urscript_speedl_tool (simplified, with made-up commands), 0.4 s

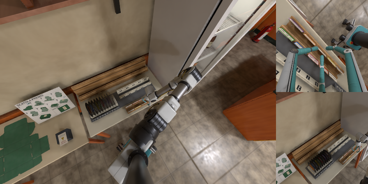R 102 1168 430, 0 100 0, -68 0 -74, 32, tips 0 -23 199, 20 11 200, -20 11 199. Base. Head -49 64. Camera 1269, 0 90 43, 100 0 0

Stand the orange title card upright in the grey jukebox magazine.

speedl(in_tool([0.000, -0.105, 0.067, 0.00, -0.01, -0.32]), a=5)
rq_move(208)
set_thumb([0.000, 0.000, 0.000])
set_index([0.000, 0.000, 0.000])
set_middle([0.000, 0.000, 0.000])
set_base([0.000, 0.000, 0.000])
set_head([0.00, 0.00])
